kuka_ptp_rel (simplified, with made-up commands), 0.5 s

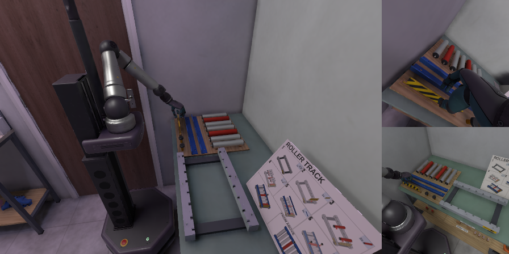R joints -98 50 -51 120 28 6 39, 368 305 107, 0 0 -100, 100 0 0, 22, tips 15 28 125, 24 65 126, 6 65 125, -9 40 66, -21 39 59. Torso joints 733. Base. Camera 325 -833 745, 9 83 -55, 99 -13 -3

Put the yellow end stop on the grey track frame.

PTP_REL {A1 1.26, A2 2.77, A3 2.54, A4 -0.37, A5 1.41, A6 -2.34, A7 1.19}
GRIP(10.8)
SET_thumb({thumb_x 0.5, thumb_y 5.9, thumb_z -1.0})
SET_index({index_x -0.5, index_y -3.6, index_z -0.5})
SET_middle({middle_x 0.0, middle_y -2.3, middle_z -1.0})
SET_ring({ring_x -1.0, ring_y 0.0, ring_z -0.4})
